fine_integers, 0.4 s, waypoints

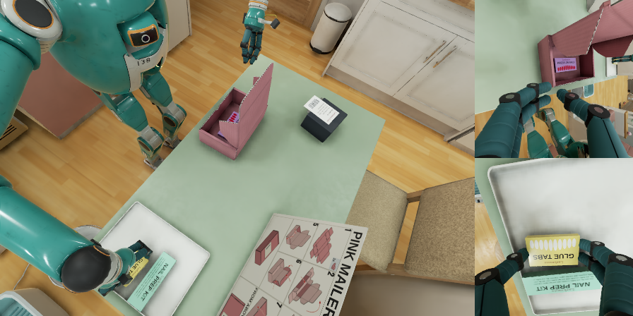R 507 -543 23, 0 0 -100, 8 100 0, 74, tips 0 -47 145, 12 44 146, -12 44 146. L 418 177 165, 24 -57 -78, -13 -82 56, 8, tips 0 13 146, 12 -12 146, -12 -12 146. Base. Camera 684 -423 717, -15 41 -90, 84 53 10
50743,-54267,2343,1311,31369,-35,7410,0,-4698,14518,1152,4436,14647,-1151,4407,14642,41826,17689,16465,25066,-676,3563,770,0,1303,14577,1151,-1176,14630,-1151,-1177,14650,0,0,0

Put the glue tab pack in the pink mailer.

50171,-51616,7808,1164,31351,-34,5914,0,-3372,14399,1151,3305,14571,-1151,3259,14561,41820,17702,16475,25066,-675,3565,807,0,1319,14537,1151,-1231,14626,-1151,-1221,14705,20,1,1
